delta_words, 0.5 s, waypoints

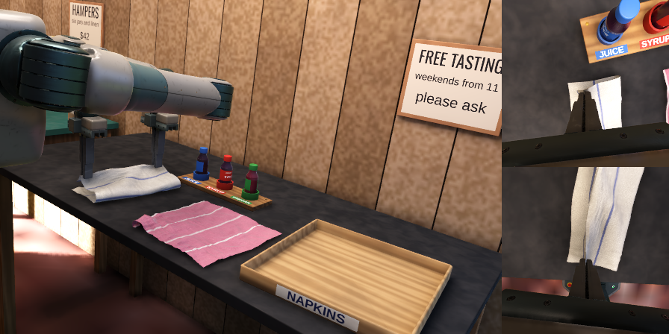R -407 437 1228, 1 100 0, 73 0 -68, 2. L -244 436 1399, 1 100 0, 74 -1 -68, 2. Base. Camera 501, 3 28 96, 99 -12 0

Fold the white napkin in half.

R left 22 down 42 away 20 tipaway 0 close 2 L left 22 down 41 away 21 tipaway 0 close 2 B500500500
